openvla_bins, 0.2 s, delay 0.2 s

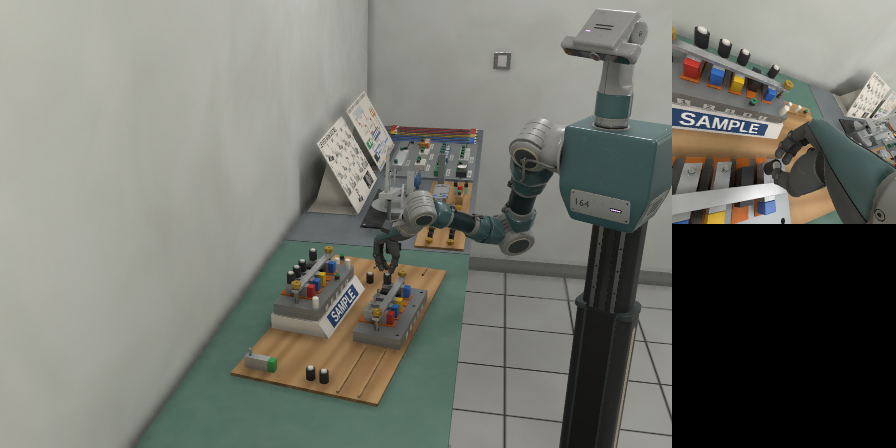R 138 117 1926, 2 92 38, -64 -28 72, 12, tips 15 32 124, 23 60 125, 6 58 125, -10 40 66, -21 39 60. Base. Camera 959, -1 -93 -38

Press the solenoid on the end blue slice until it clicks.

128 132 130 128 128 128 2 128 130 128 128 125 128 128 125 128 128 128 128 128 128 128 128 128 128
